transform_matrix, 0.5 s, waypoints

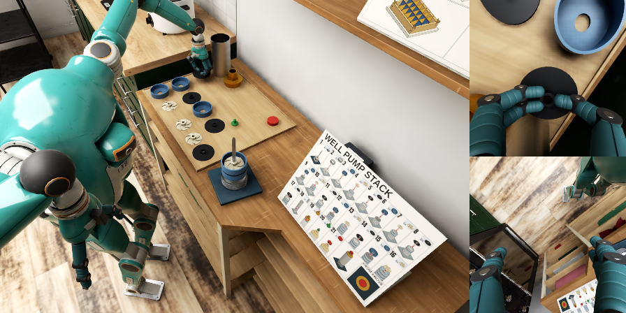R 254 -360 1135, 0 -1 -100, 0 100 -1, 126, tips 0 -75 146, 12 74 147, -12 74 147. L 255 688 847, 1 0 -100, -85 52 -1, 13, tips 0 17 129, 12 -13 130, -12 -13 131. Base. Camera 557 -613 1730, -7 66 -75, 99 10 -1
right matrix: -1.000 0.003 0.001 0.254 0.003 1.000 -0.006 -0.360 -0.001 -0.006 -1.000 1.135; gripper: 0.126; thumb: 0.000 -0.075 0.146; index: 0.012 0.074 0.147; middle: -0.012 0.074 0.147
left matrix: -0.524 -0.851 0.009 0.255 -0.851 0.524 0.003 0.688 -0.007 -0.006 -1.000 0.847; gripper: 0.013; thumb: 0.000 0.017 0.129; index: 0.012 -0.013 0.130; middle: -0.012 -0.013 0.131
base: 0.000 0.000 0.000

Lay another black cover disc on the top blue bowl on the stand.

left matrix: -0.853 -0.521 0.006 0.312 -0.521 0.853 0.002 0.533 -0.007 -0.001 -1.000 0.923; gripper: 0.000; thumb: 0.000 0.014 0.128; index: 0.012 -0.010 0.129; middle: -0.012 -0.010 0.129
